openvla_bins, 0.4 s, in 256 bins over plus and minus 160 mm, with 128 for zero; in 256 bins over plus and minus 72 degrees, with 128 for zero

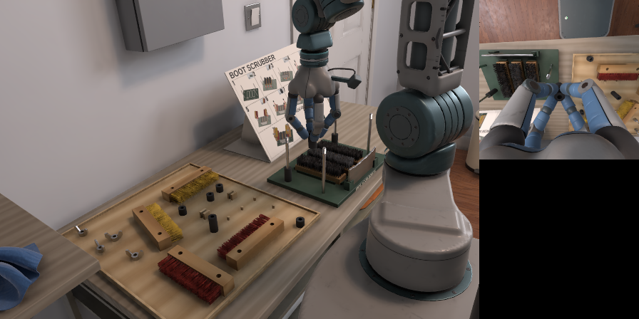R 171 -66 920, 7 88 47, -100 9 -2, 14, tips 0 -15 157, 16 0 158, 0 18 158, -17 0 157. Base. Camera 584, -8 -88 -47

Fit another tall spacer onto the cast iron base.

146 126 134 128 128 128 0 128 128 128 128 128 128 128 128 128 128 128 128 128 128 128
